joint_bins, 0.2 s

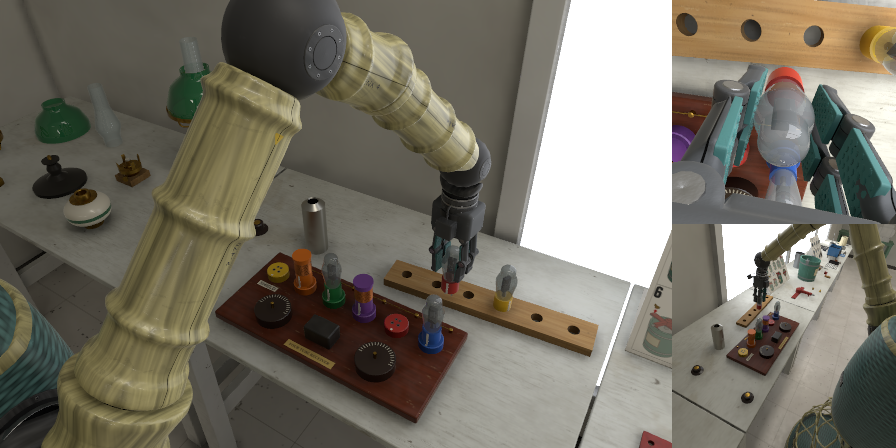R joints 147 10 -11 100 -3 -45 -1, 738 -408 134, 0 0 -100, -21 -98 0, 37. Torso joints 486. Camera -33 -620 852, 67 41 -62, 48 -87 -5

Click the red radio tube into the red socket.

140 123 129 148 130 134 133 56 128
